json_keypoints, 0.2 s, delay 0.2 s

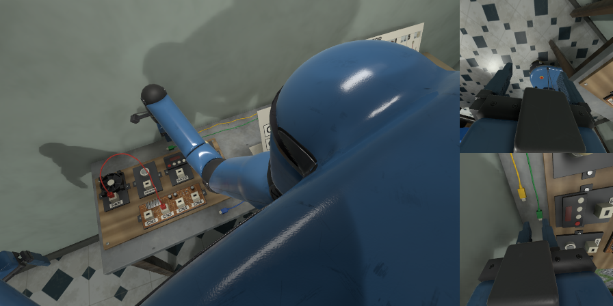R 608 -296 91, 9 -4 -100, -90 43 -10, 25. L 530 287 90, 0 0 -100, 0 -100 0, 94. Base. Head -49 58. Camera 76 -52 798, 35 -40 -84, -75 -66 0
{"right": {"points": [597.0, -290.9, 210.8, 628.1, -305.1, 93.6, 587.7, -285.9, 89.2]}, "left": {"points": [530.6, 287.4, 210.4, 530.5, 230.3, 90.5, 530.5, 344.3, 90.4]}, "base": [0.0, 0.0, 0.000], "head": [-0.854, 1.004]}

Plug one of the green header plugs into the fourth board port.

{"right": {"points": [563.9, -328.9, 200.9, 619.2, -320.0, 92.5, 579.6, -300.8, 83.2]}, "left": {"points": [530.5, 287.2, 210.6, 530.5, 230.2, 90.6, 530.5, 344.2, 90.6]}, "base": [-0.1, -0.1, 0.000]}
